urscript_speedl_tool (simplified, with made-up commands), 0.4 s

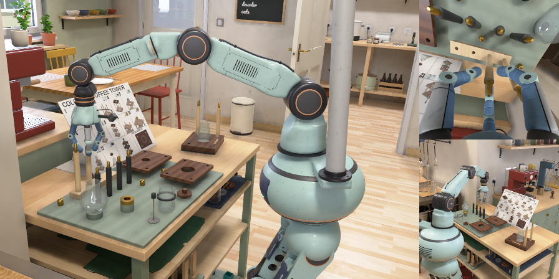R -372 498 1274, 1 100 1, -64 1 -76, 34, tips 0 -25 146, 22 12 147, -22 13 146. Base. Camera 657, 1 33 94, 100 -4 0

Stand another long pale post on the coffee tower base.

speedl(in_tool([0.000, 0.001, 0.037, 0.00, 0.00, 0.00]), a=5)
rq_move(194)
set_thumb([0.000, 0.000, 0.000])
set_index([0.000, 0.000, 0.000])
set_middle([0.000, 0.000, 0.000])
set_base([0.000, 0.000, 0.000])
